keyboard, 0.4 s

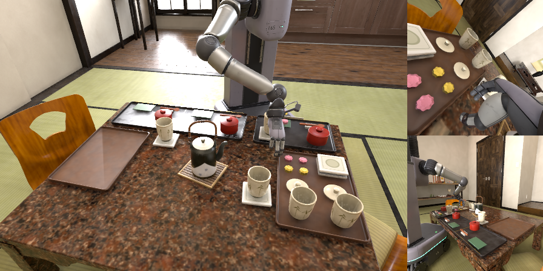R 250 592 728, 0 100 1, -10 1 -100, 37, tips 13 15 104, 20 65 105, 5 64 105, -8 34 56. Base. Camera 996, -2 58 81, 100 3 0

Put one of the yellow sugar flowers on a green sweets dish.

> d30 f24 s21 q9
